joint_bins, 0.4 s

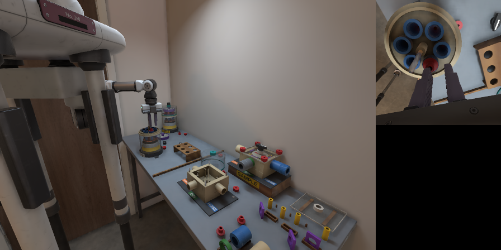R joints -42 100 79 131 75 91 58, 558 -149 195, 0 0 -100, 53 -85 0, 20. Torso joints 672. Base. Camera -359 -486 491, 94 13 -31, 13 -99 -2

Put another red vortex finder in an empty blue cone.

168 127 148 73 143 126 146 60 128 128 128 128
